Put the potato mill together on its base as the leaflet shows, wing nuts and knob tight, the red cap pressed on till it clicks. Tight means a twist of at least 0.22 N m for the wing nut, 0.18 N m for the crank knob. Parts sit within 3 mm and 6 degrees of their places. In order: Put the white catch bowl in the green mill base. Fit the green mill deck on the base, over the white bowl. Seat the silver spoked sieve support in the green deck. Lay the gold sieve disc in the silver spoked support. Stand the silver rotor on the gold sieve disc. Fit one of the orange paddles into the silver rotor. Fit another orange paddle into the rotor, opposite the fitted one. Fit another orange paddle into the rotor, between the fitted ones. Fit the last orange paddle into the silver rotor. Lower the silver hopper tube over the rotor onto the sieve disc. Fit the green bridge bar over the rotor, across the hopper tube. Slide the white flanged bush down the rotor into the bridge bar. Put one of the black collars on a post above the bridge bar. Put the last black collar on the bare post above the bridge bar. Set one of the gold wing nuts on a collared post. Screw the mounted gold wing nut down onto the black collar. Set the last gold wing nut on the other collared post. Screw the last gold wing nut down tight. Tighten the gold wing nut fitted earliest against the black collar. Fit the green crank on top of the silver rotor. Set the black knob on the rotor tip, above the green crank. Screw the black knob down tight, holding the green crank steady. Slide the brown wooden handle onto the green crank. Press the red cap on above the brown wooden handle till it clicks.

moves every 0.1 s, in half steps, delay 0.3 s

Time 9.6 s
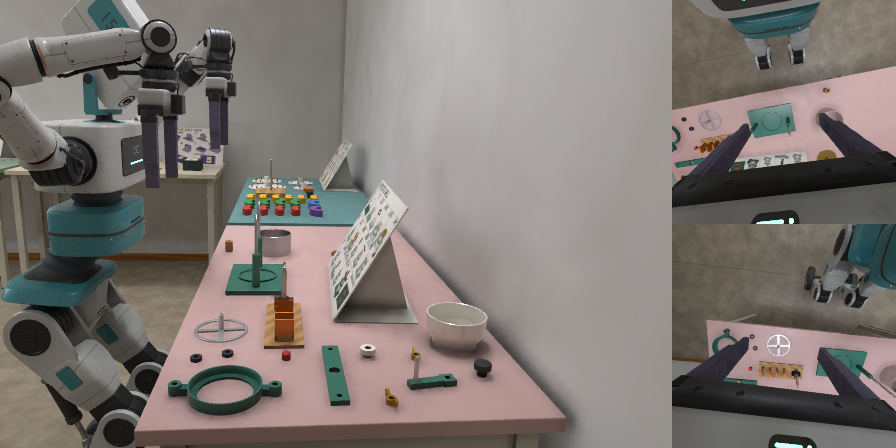C513 R416539505500600500494500600128e350493475 L422529602500600500494500600128e386476666

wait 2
R501500493502504499500
R502500483503508496500
R504502473504514495500
R505504463506520494500e485520488
R506506456509524495500e481524485
R506510447511528494500e483534480
R507518440511532494500e483544477
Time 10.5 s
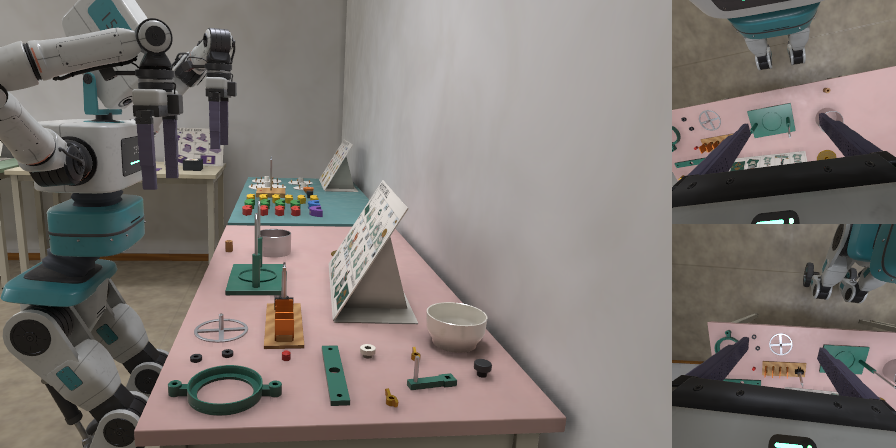C513 R416539502502600502500498600128e349496473 L422529602500600500494500600128e386476666

R508526437513534495500e485552476
R510534438514536497500
R514542441515536499500
R516550444516536501500e501562481
R520558451515534503500e509564484
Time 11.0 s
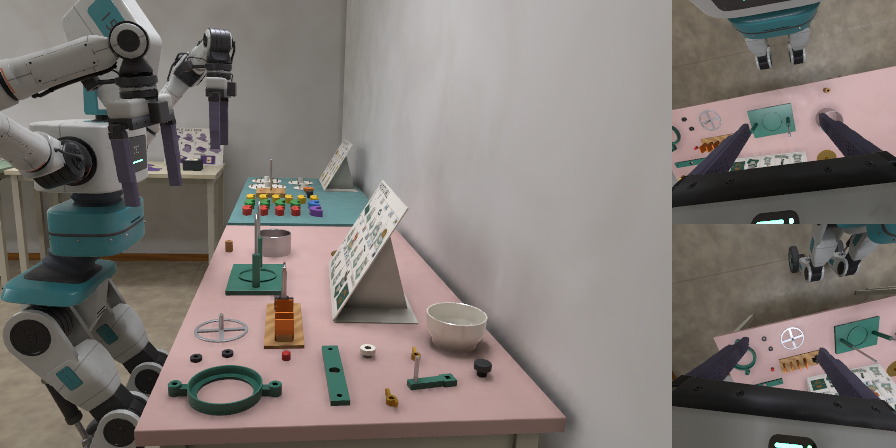C513 R418542489508599511525487596128e344507467 L422529602500600500494500600128e386476666

R525566462514532506500e522566486
R531568472512530510500e531566490
R537568485510528511500e542558494
R542566494507524512500e552554500
R548560502505520513500e559544505 Le500498500
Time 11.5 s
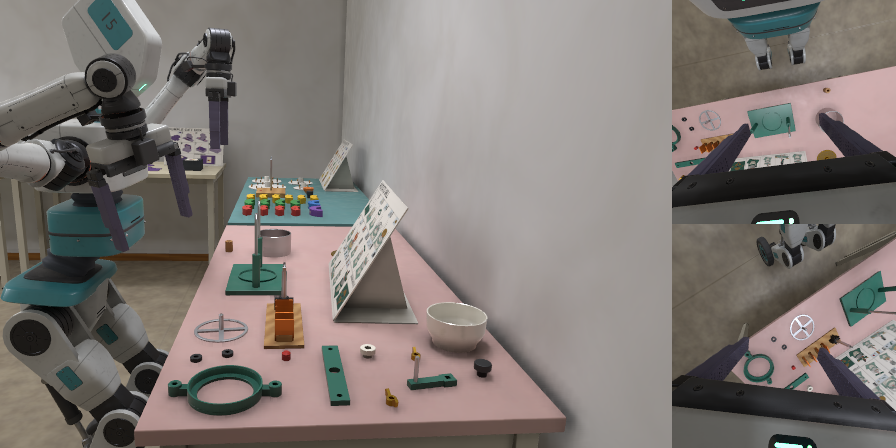C513 R424558473514596524558472577128e346524462 L422529602500600500494500600128e386476666

R552554509500518513500e561534509
R558544515495516512500e567524512
R557534518492514511500e565512516
R553520515489512510500e561500517
R549512512487512509500e558492519
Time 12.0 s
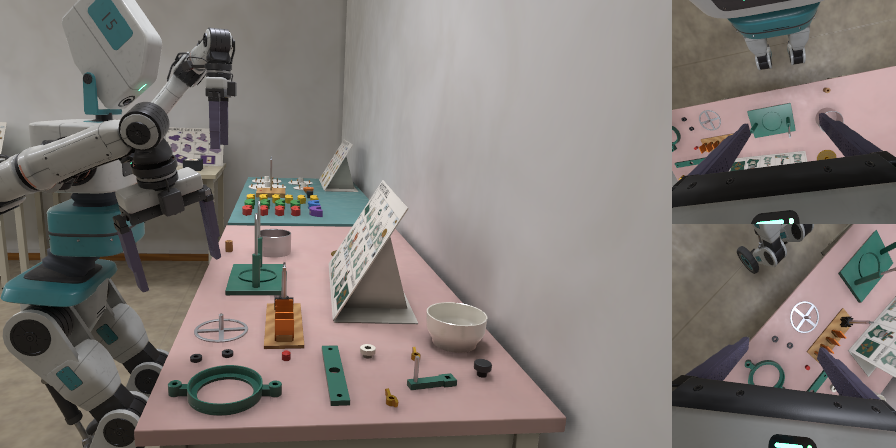C513 R434573471509595529574474562128e361538463 L422529602500600500494500600128e386476666

R546502510483510507500e553488519
R542494507482510505500e545484517
R536490504483510502500e538484521
R530486502485508501500e532482517 Le501498502
R525486500485506501500e529480516
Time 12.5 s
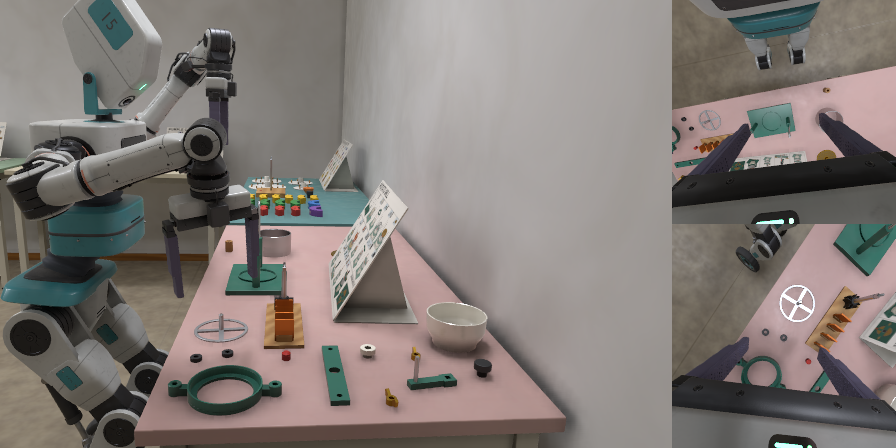C513 R450580476501599517584490553128e378538469 L423529602500600500494500600128e386476666

R522486500488504499500e523482513
R515488499490504498500e511486508
R508492498
R504496498497502499500
hold
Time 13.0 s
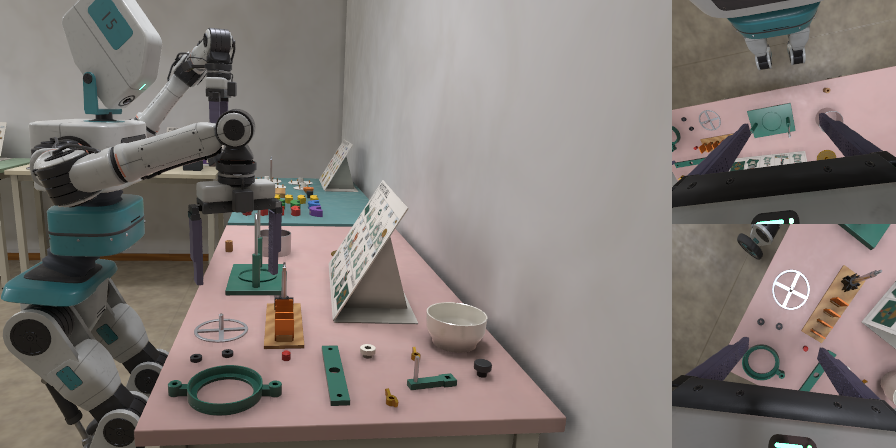C513 R458577476499600503588499547128e387533474 L422529602500600500494500600128e386476666

hold
R500498500 L500498500
R500490500e500490500 L500490500e500490500
R500474500e500474500 L500476500e500474500
R500460500e501462502 L500460500e500462500
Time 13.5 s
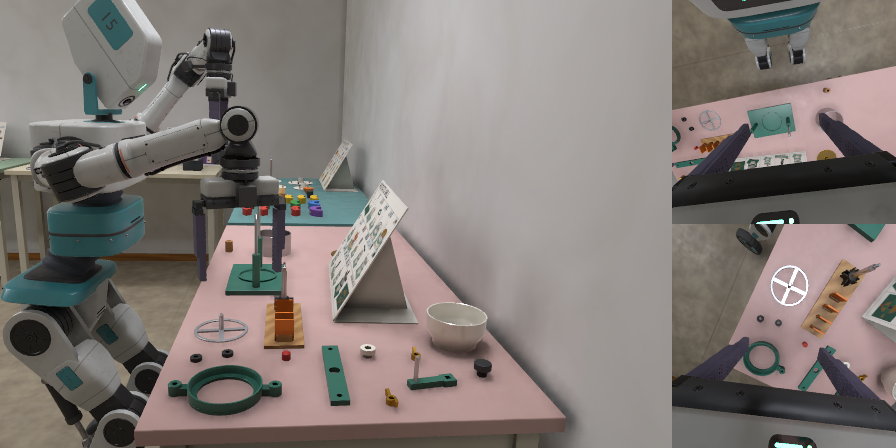C513 R460575476500600500589500546128e388532474 L422529602500600500494500600128e386476666

R500450500e503456501 L500450500e499458498
R500450500e503456501 L500450500e498458496
R500460500e500460500 L500460500e499460498
R500464500e500462500 L500464500e500462500
R500464500e500462500 L500462500e501462502
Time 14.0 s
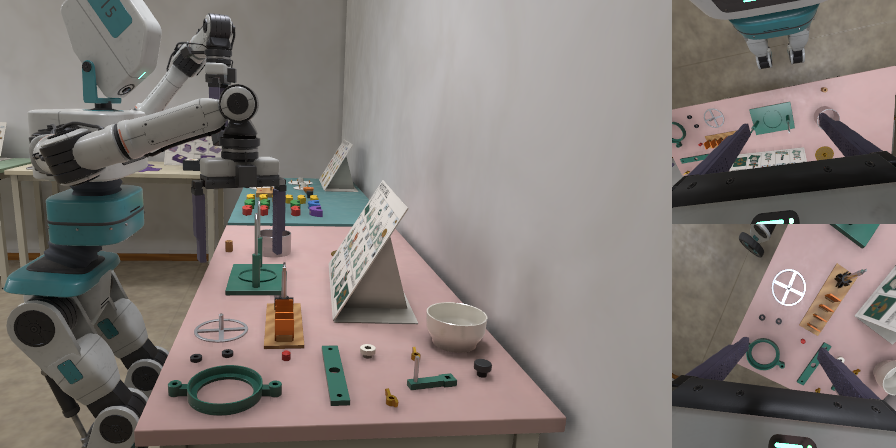C513 R460565476500600500589500546128e388524474 L423519602500600500494500600128e386469666

R500462500e500462500 L500462500e501460502
R500470500e499462498 L500470500e502460504
R500484500e496476497 L500484500e502474504
hold
R500500500
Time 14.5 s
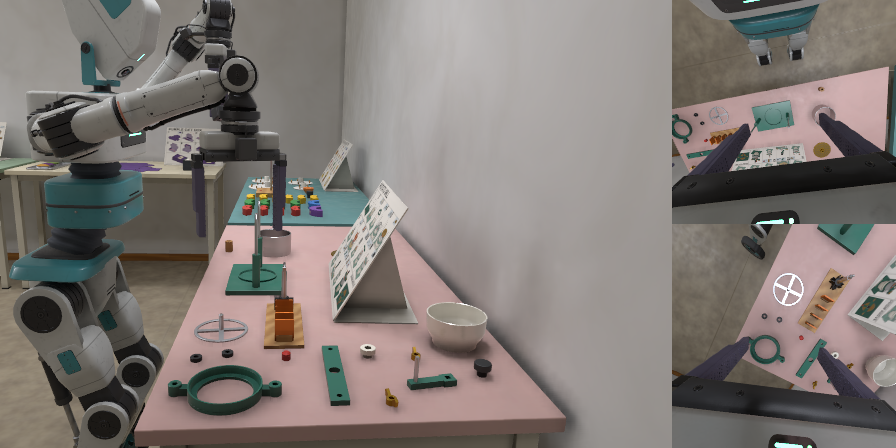C513 R460555476500600500589500546128e388513474 L422508602500600500494500600128e386457666

hold
hold
hold
L500500500 B500500497
B500500490
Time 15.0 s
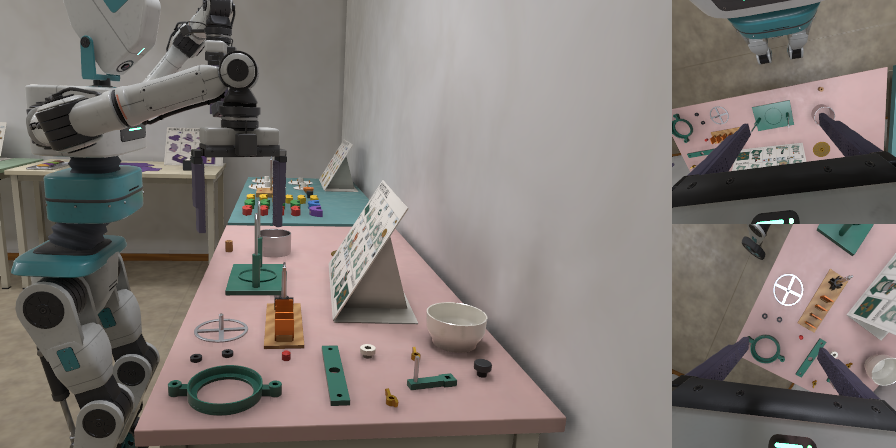C513 R460554476500600500589500546128e388510474 L422507602500600500494500600128e386454666

B500500480
R499500498 B500500470
B500500462
R499500498 L499500498 B500500454
R497500499 B500500446
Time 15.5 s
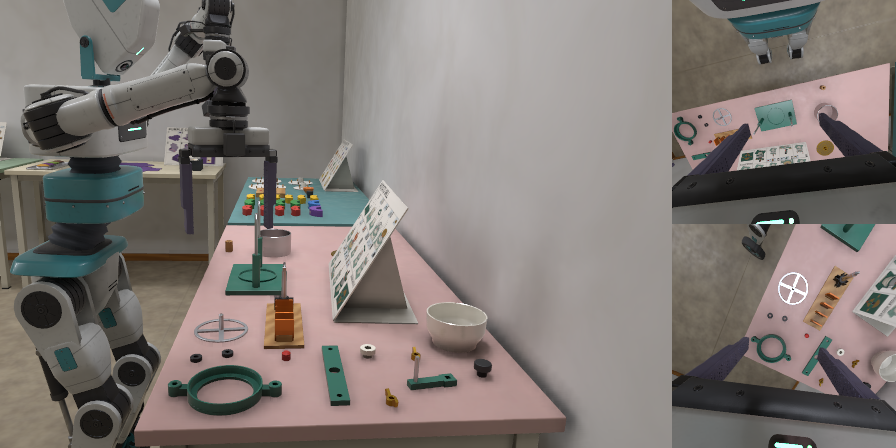C513 R454554471500600500591500542128e384510472 L423507598500600500498500600128e389454664

B500500440
B500500434
R499500498 L499500498 B500500429
B500500426
B500500424
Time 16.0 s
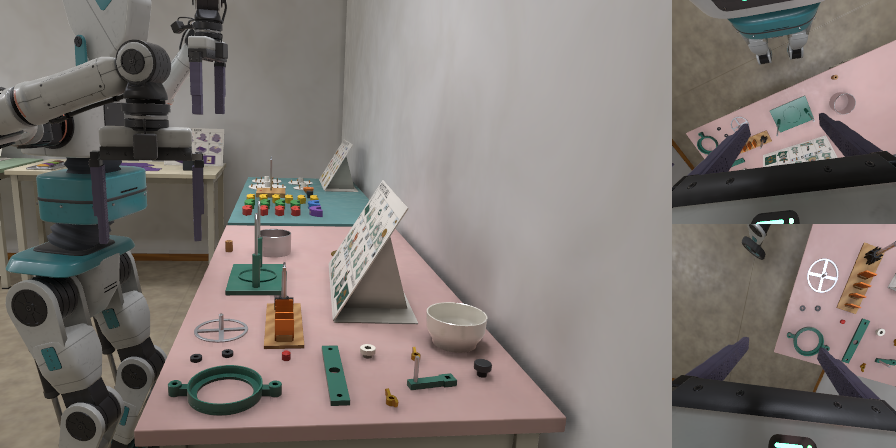C513 R425554448500600500597500523128e359510464 L420507579500600500519500598128e400454652

B500500422
B500500421
B500500422
B500500424
B500500427
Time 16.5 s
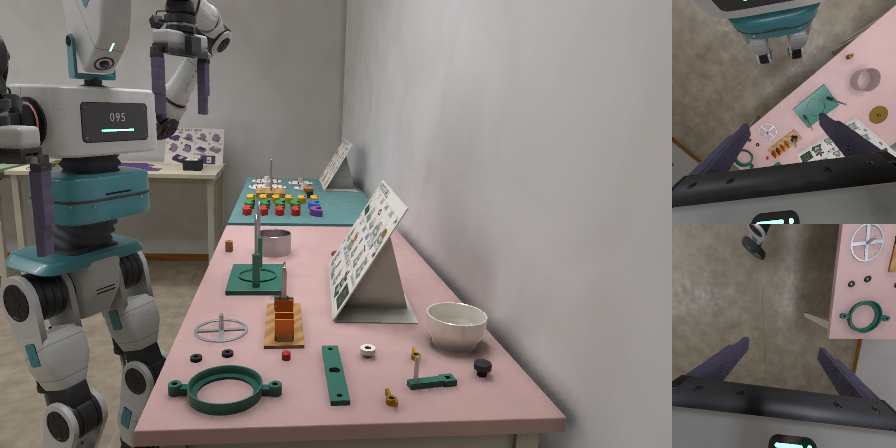C513 R377554426500600500600500493128e319510461 L411507553500600500546500589128e412454629

B500500432
B500500437
B500500443
B500500450
R503500501 B500500458
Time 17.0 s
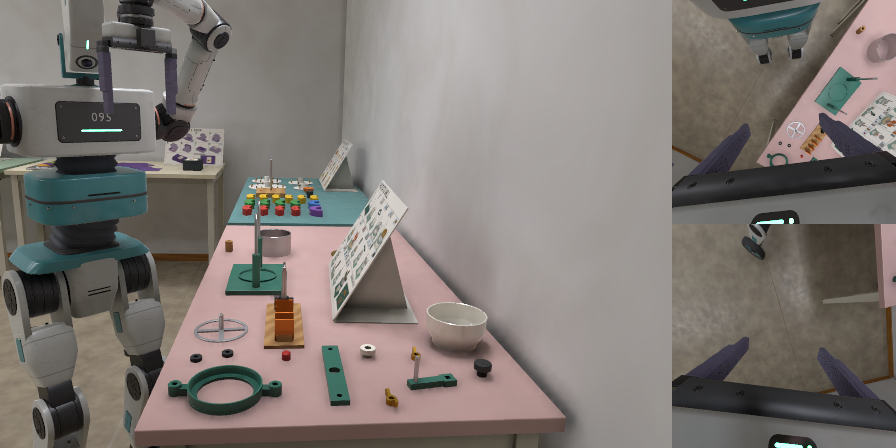C513 R327554420500600500594500466128e280510470 L395507532500600500569500572128e417454604

L503500501 B500500466
B500500475
B500500484
R504500500 B501500493
B506500499
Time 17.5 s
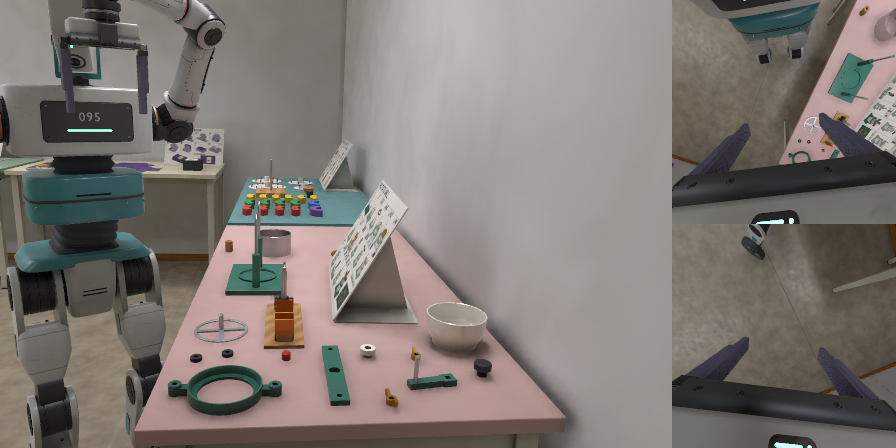C513 R299554422500600500587500451128e258510481 L383507523500600500580500560128e417454588

R502500499 B518500500
L504500498 B532500500
B544500500
B552500500
B558500500
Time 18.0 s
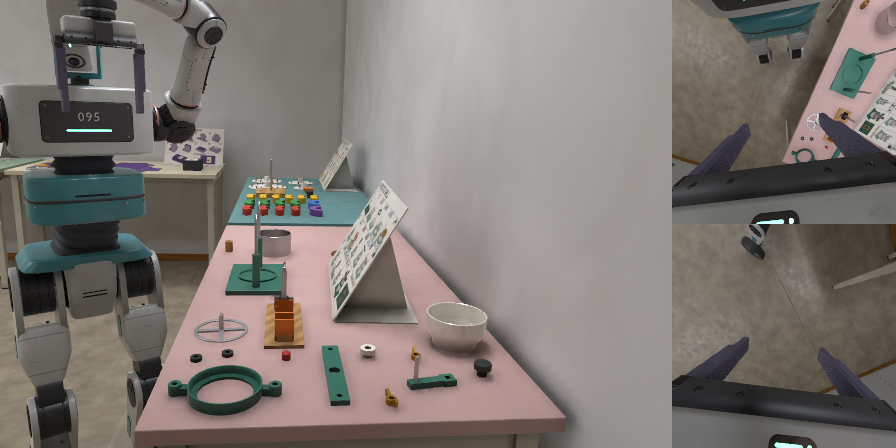C513 R297553420500600499586499449128e257510480 L384507518500600500582500558128e419454583

B559500500
B557500499
B552500499
B544500500
B533500500
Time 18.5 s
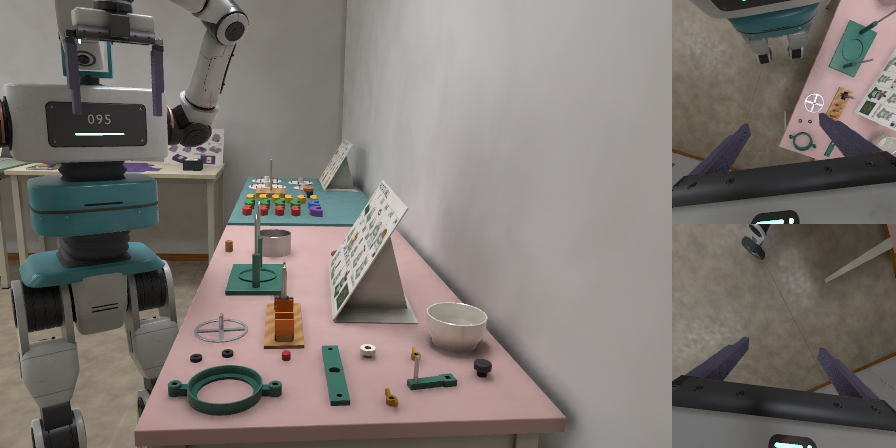C513 R313554397500600500586500449128e274510457 L400507495500600500582500558128e436454559

B520500500
B507500501
B500500504
B499500511
B501500519
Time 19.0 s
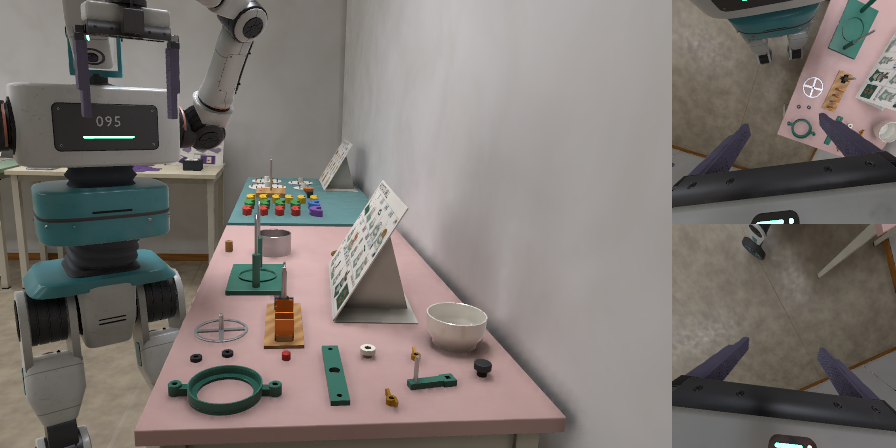C513 R326554378500600500586500449128e286510439 L413507476500600500582500558128e448454541

B502500526
R504500498 B502500532
B501500539
L501500502 B501500545
R501500502500498500500 B502500551
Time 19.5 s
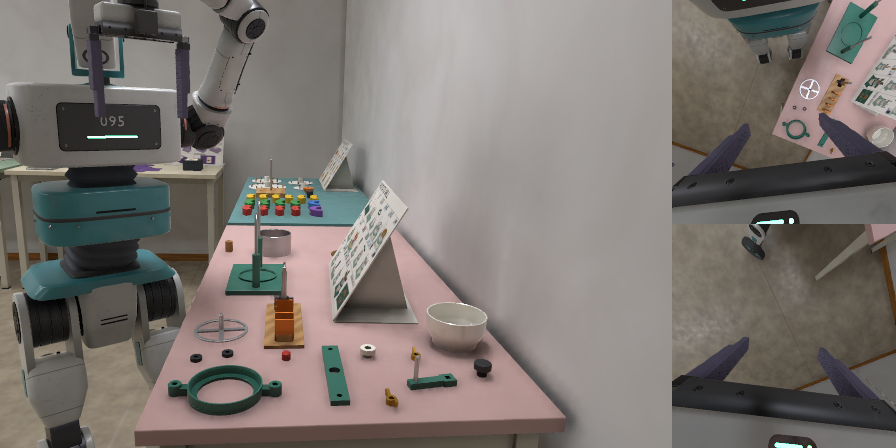C513 R335554377500600500589500453128e293510435 L417507479500600500578500562128e449454546

R503500501 B502500557
B502500562
B502500566
B502500570
B502500574
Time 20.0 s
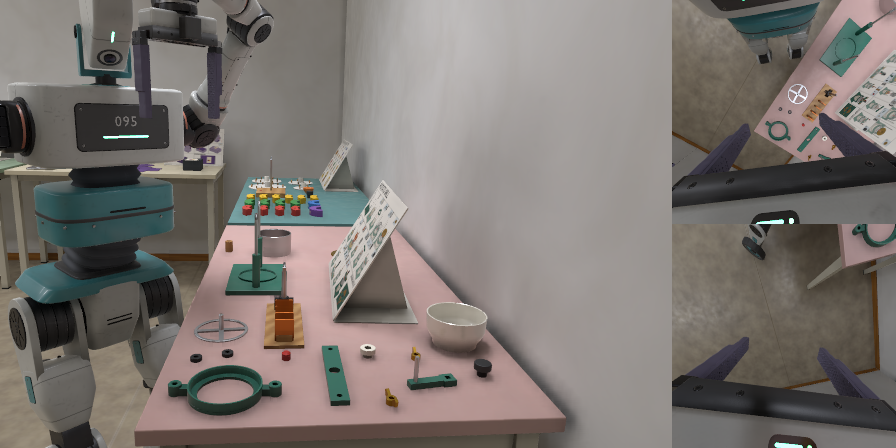C513 R374554375500600500596500474128e317510423 L432507492500600500564500577128e450454562

L501500502 B502500577
B503500579
B503500580
B502501581
B502501582
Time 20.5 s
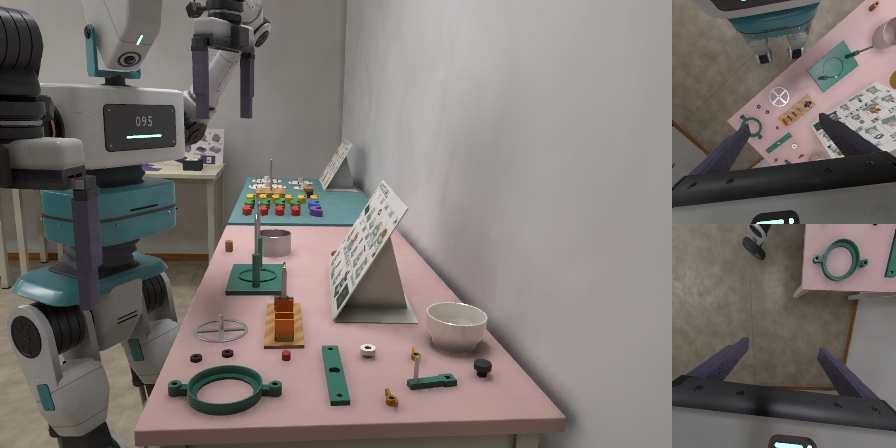C513 R419554383500600500600500499128e355510415 L446507511500600500542500591128e445454585

R501498502 B503500582
B503500580
B502500578
B502500576
B502500573
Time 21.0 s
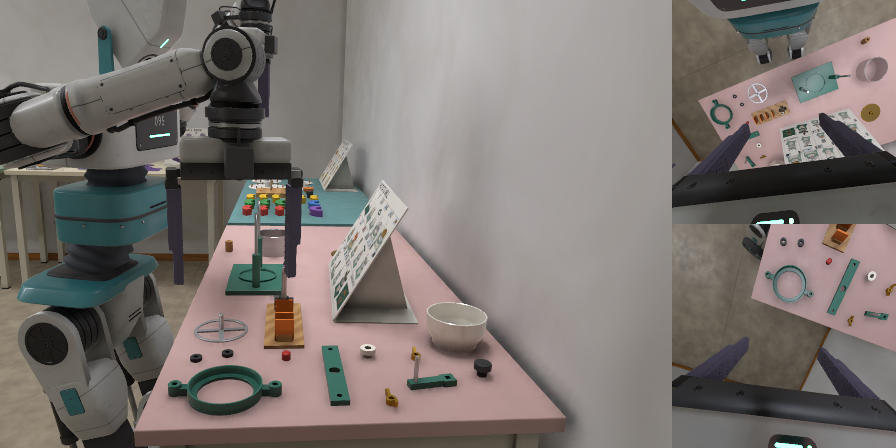C513 R475553412500600500594500533128e400510420 L457507542500600500509500600128e432454609

B502500570
B502500566
R499500498 B502500561
B502500556
R499500498 B502500550
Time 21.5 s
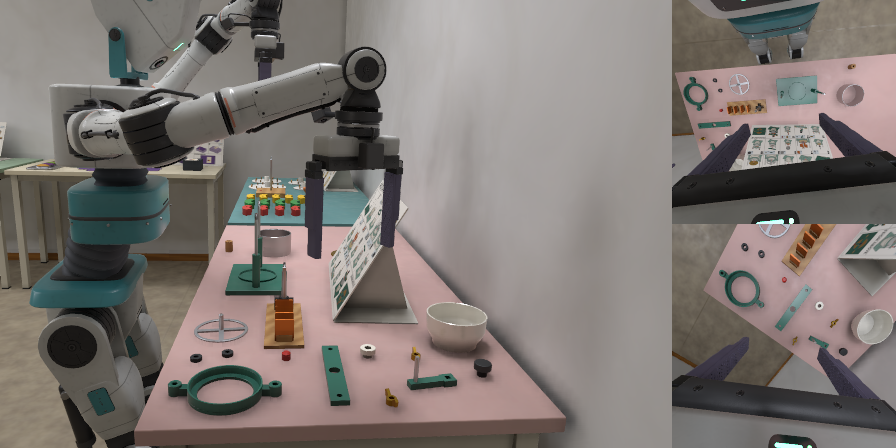C513 R511554450500600500581500558128e438510436 L457507569500600500480500598128e414454626

B501500544
L501500497 B501500538
R499500498 B501500532
B501500524
R499500498 B500500517
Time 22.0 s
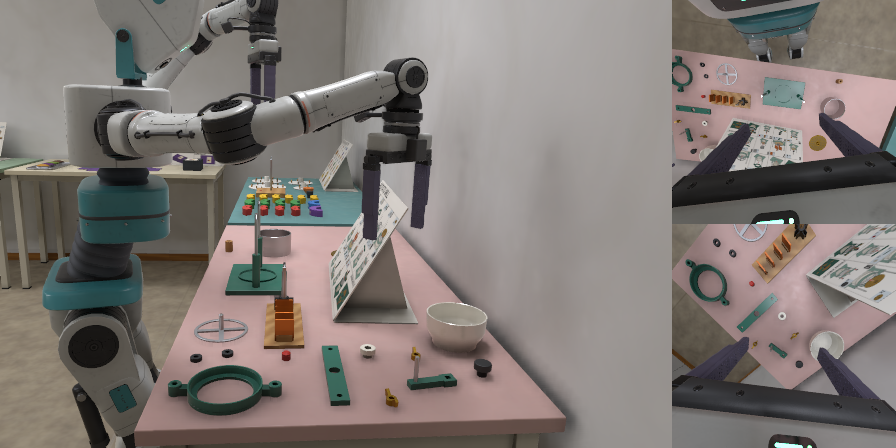C513 R530554480500600500568500573128e461510454 L453507587500600500461500592128e399454635

R498500496 B500500510
hold
R500500500500502500500
L502500499
R500500500
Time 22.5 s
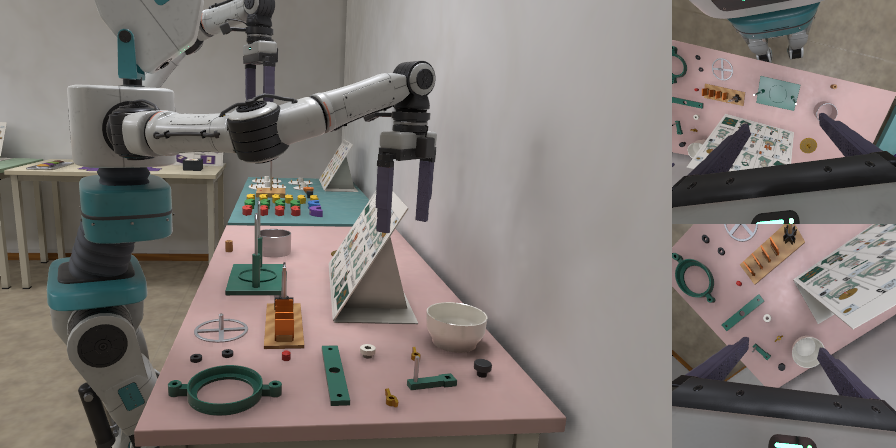C513 R534553492500600500563500578128e469510462 L450507593500600500455500589128e392454637

hold
hold
R517516498 L512512514
R536536495499500498460 L528526531
R550564496494500494460 L540546547503500496500
R558586494492500489460 L545564555504502491500
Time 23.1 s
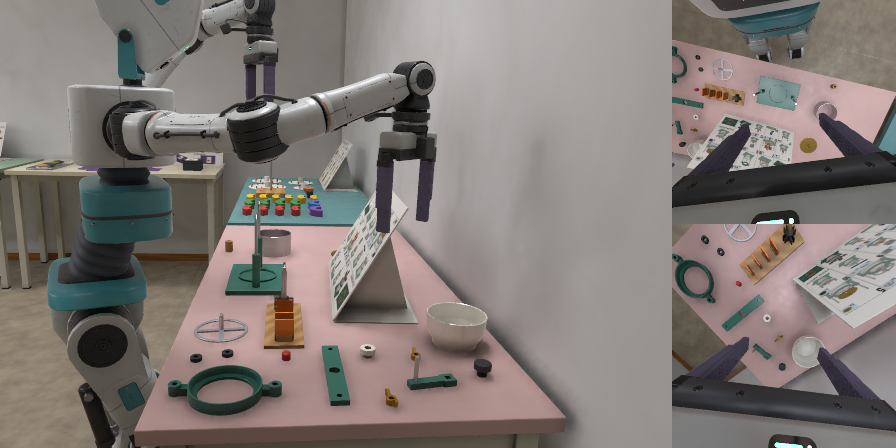C513 R535554492500600500563500577128e469510462 L451507593500600500455500589128e392454637

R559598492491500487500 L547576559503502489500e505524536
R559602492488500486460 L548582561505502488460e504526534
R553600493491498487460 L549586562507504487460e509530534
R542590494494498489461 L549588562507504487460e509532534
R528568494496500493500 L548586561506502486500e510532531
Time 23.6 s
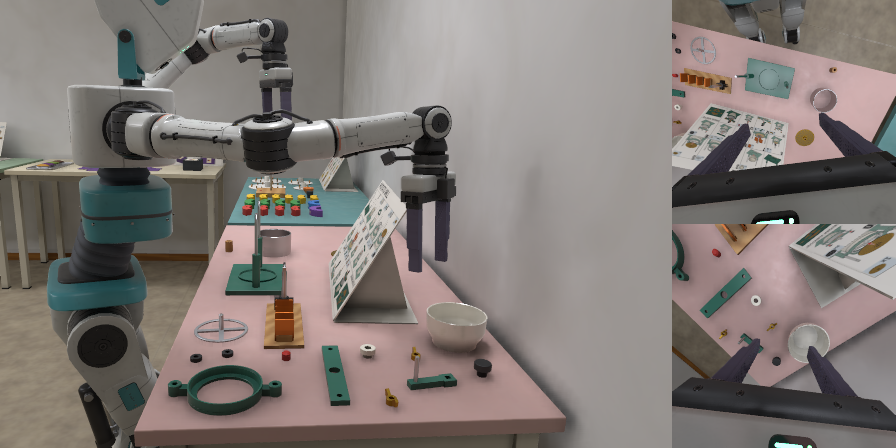C513 R547572490506600495564500577088e473515468 L461521605505600502456500590128e395460645

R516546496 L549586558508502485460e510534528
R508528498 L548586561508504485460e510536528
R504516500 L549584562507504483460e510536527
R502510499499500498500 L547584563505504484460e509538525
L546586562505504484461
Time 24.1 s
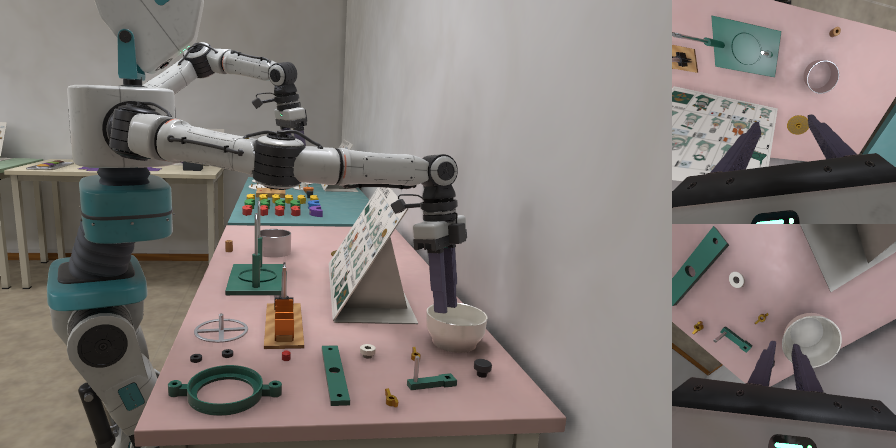C513 R557594488513599489563500577030e476523475 L476548624518598509459500591088e398470653

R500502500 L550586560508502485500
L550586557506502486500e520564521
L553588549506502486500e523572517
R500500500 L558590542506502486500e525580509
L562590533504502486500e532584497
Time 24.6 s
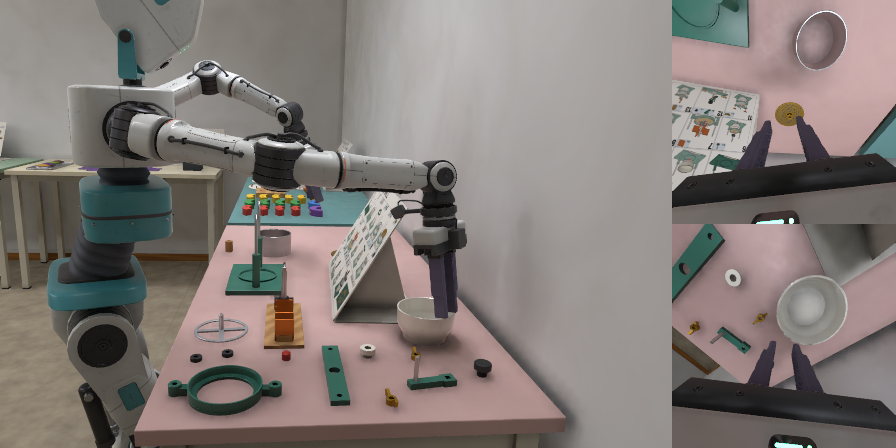C513 R558596488514598489563500578030e476524476 L489572641532594514462500593046e402482660

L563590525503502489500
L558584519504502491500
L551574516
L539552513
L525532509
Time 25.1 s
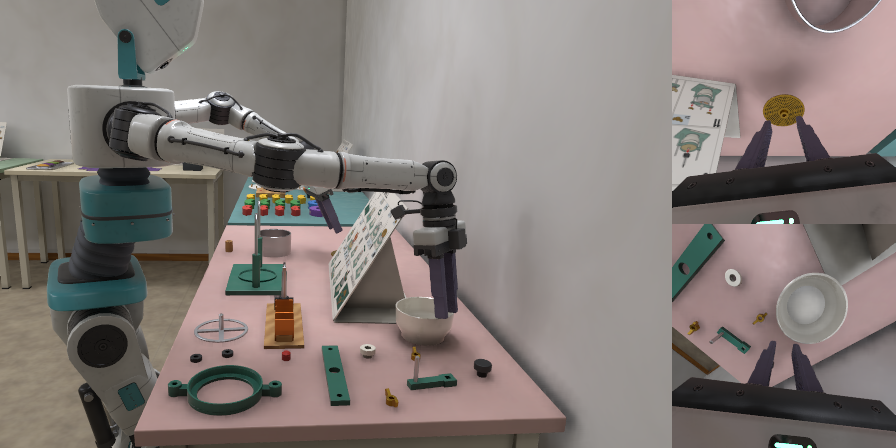C513 R558596488514598489563500578030e476524476 L505598651542590516464500593046e410504661

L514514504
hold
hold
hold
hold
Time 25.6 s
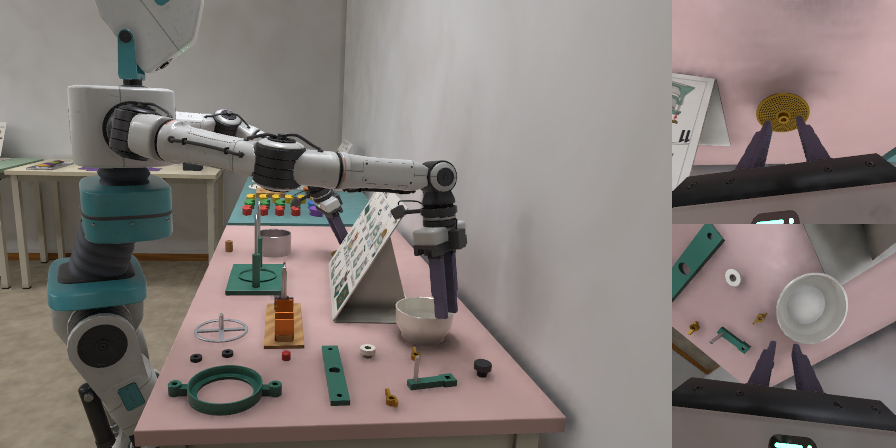C513 R558596488514598489563500578030e476524476 L512609654543589517465500594046e415518654

hold
R481494508504500503500
R459490517506500508500
R440490523512500514500 L500500500
R433494527515500519500
R448500521513500516500
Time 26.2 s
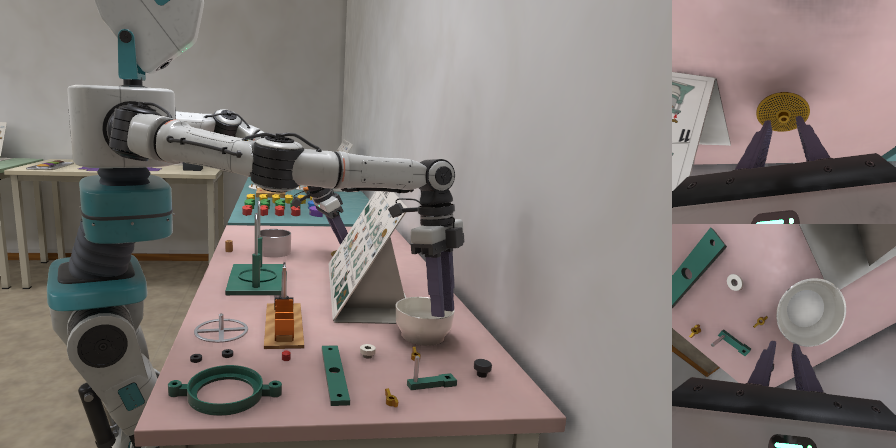C513 R555596490512599491563500578030e476524474 L512608654543589517465500593046e415518654

R466506513507500510500
R483510507
R493510504
R498508501
R500506500
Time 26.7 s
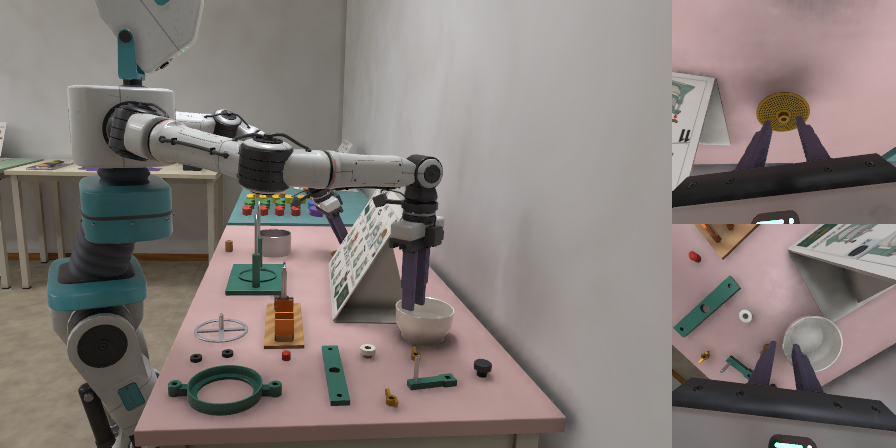C513 R542595495501600500563500577030e472524466 L512608654543589517464500593046e415518654

hold
hold
hold
R500514500
R497528499
R497532499
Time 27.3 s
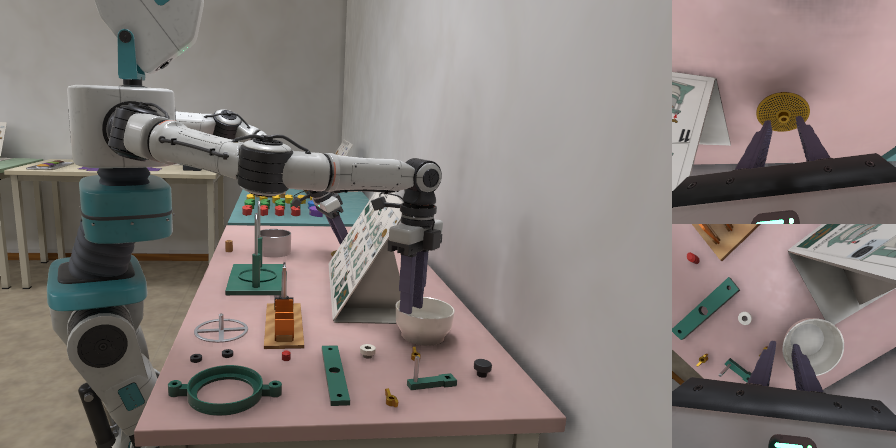C513 R541597495500600500563500577030e472525466 L512608654543589517464500593046e415518654

R499530498
R499524498
R502516499500500500470
R500510500
hold
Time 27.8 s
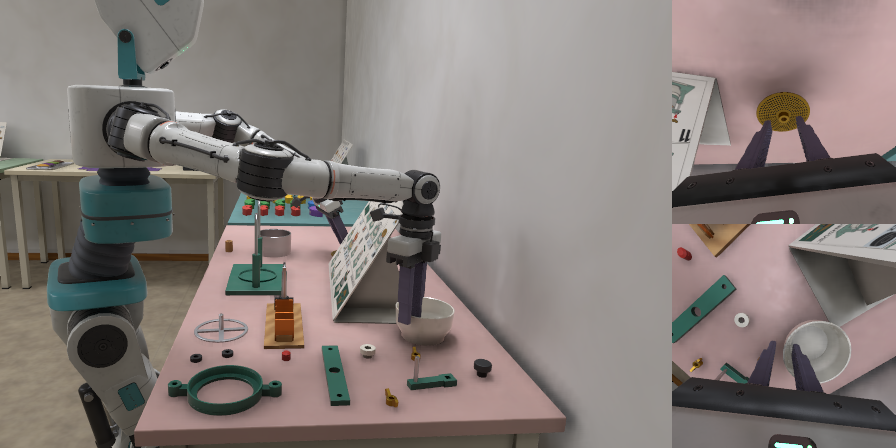C513 R541603495500600500563500577030e471527467 L512608654543589517464500593046e416518654

hold
hold
hold
hold
hold
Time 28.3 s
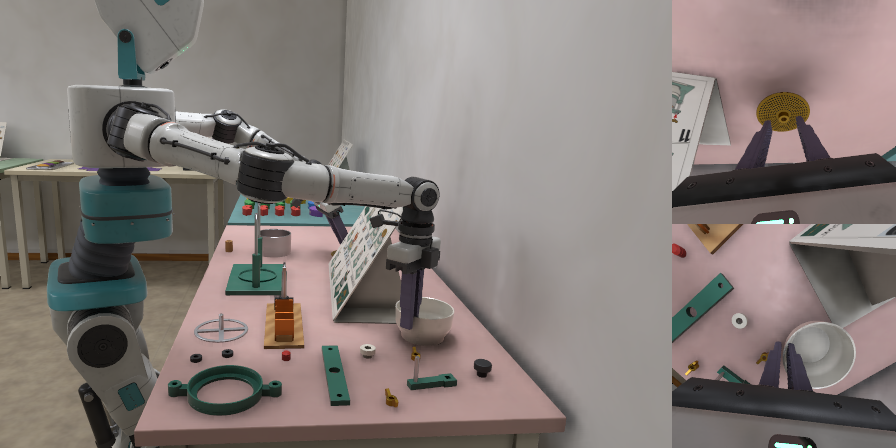C513 R541606495500600500563500578011e472528467 L512608654543589517464500593046e416518654

R498504496
R494486494
R486464491
R464442487
R439430478
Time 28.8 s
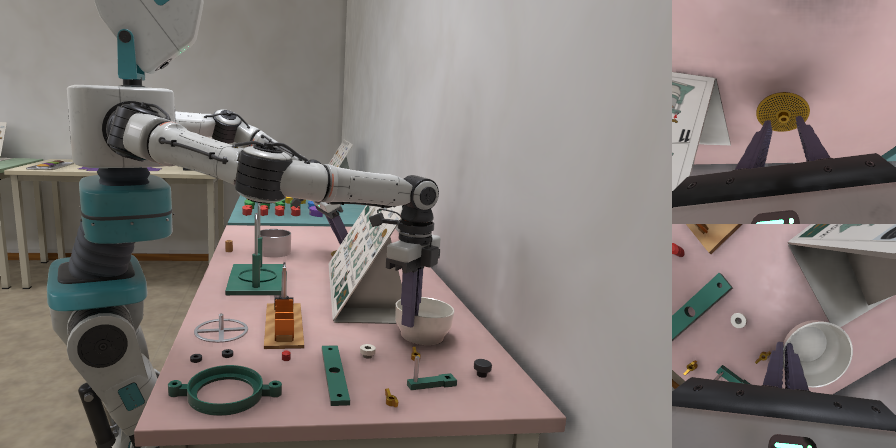C513 R541605495501600501563498578005e471528466 L512608654543589517464500593046e415518654

R419430475
R407434479
R398438491
R396442505
R398450529
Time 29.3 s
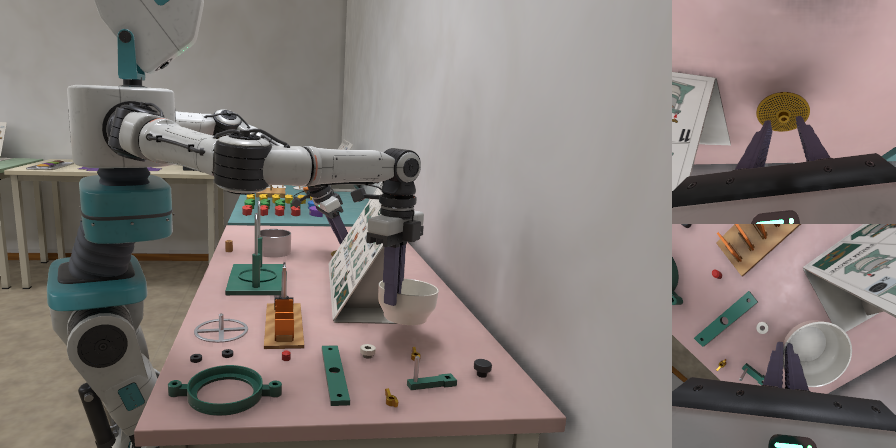C513 R528591490501600499563500577005e462521453 L512608654543589517465500593046e415518654

R406456554
R418466577
R431472593
R441478603
R450480610e560504550
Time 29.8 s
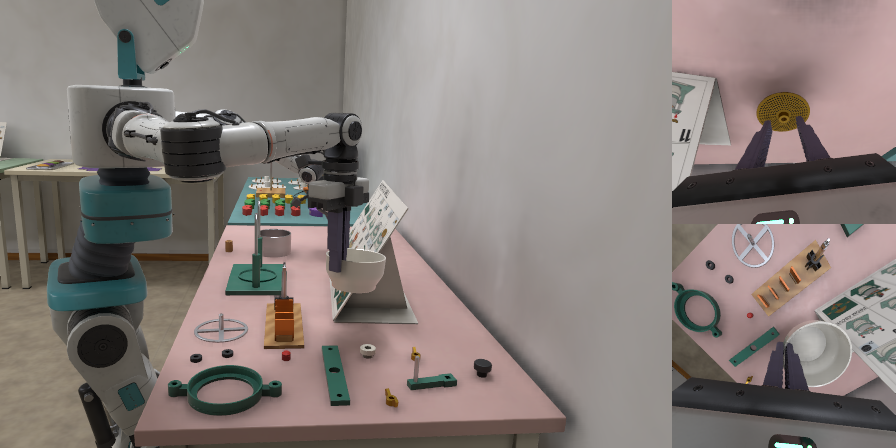C513 R504577493501600499563500577004e449516441 L512608654543589517464500593046e415518654

R455482612e566502565
R458484613e568504577 L500500500499500498500
R458486613e565502585
R461484611e560500593
R460484609e553500601
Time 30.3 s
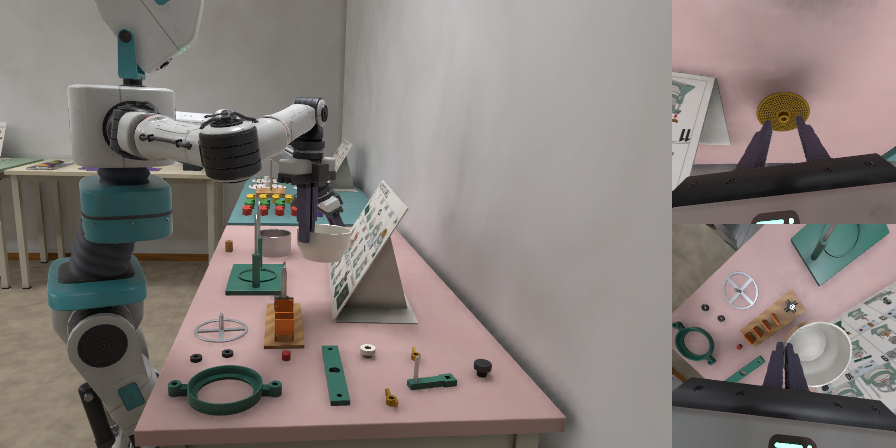C513 R485570522500600499563501577004e462517453 L512608654543589517464500593046e416518654

R456488609e544482601
R448498607e534476599
R442510601e525488602
R433534583e516506586
R425554564
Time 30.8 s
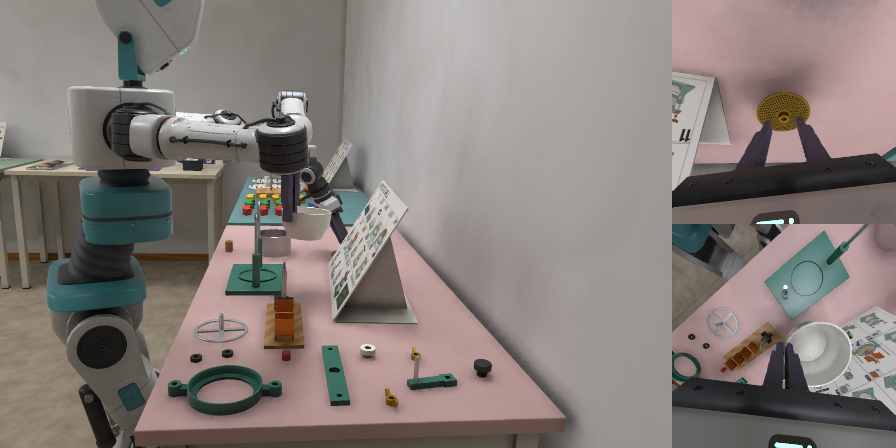C513 R474566553500600499563501577004e479516480 L512608654544588516464500593046e415518655

R425572537
R427584516
R437584501
R452576494
R468560494
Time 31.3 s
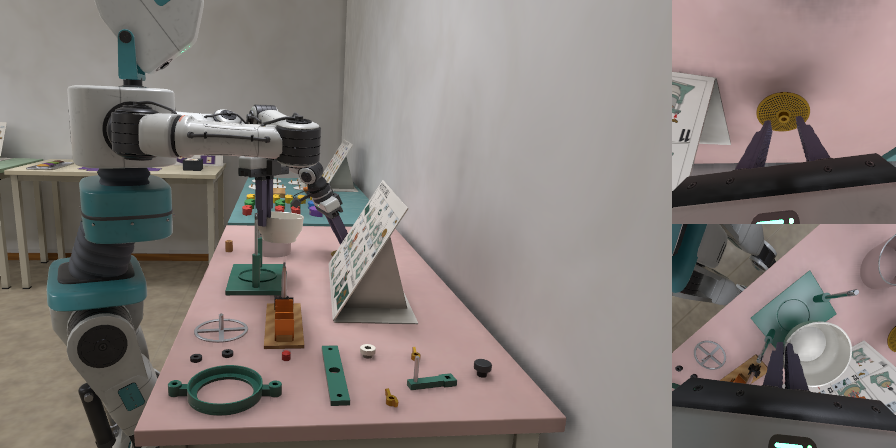C513 R454578573500600499563501577004e482518504 L512608654544588516464500593046e415518655

R482540496
R492524497
R497514499
R500508500
R500504500
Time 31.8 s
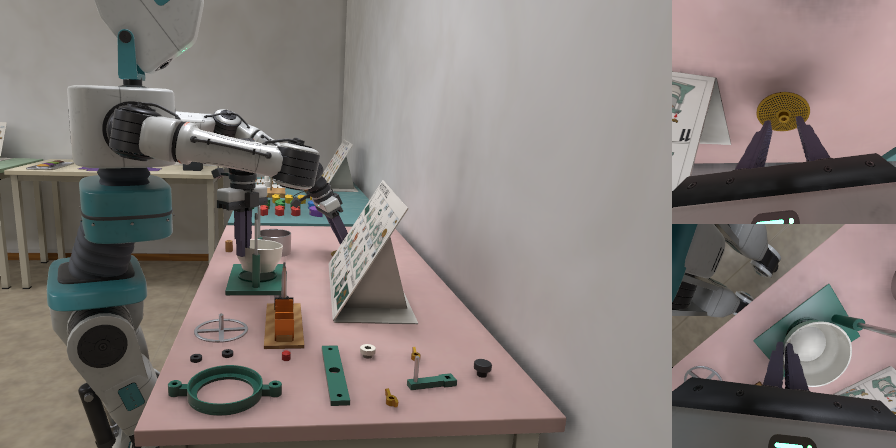C513 R443595573500600500563500577004e481529508 L512608654544588516464500593046e415518655

hold
hold
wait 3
R500502500504500498500
R499504503506500494500
R497506504508500494500
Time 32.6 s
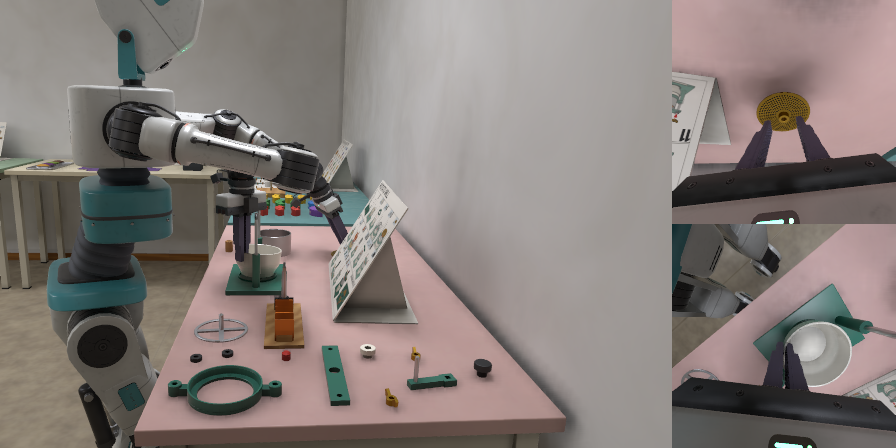C513 R442599572500600500563500577005e481531508 L512608654544588516464500593046e415518655

R497506504508500494500
R499508503
R499508503
R501510502
R500510500502500499500
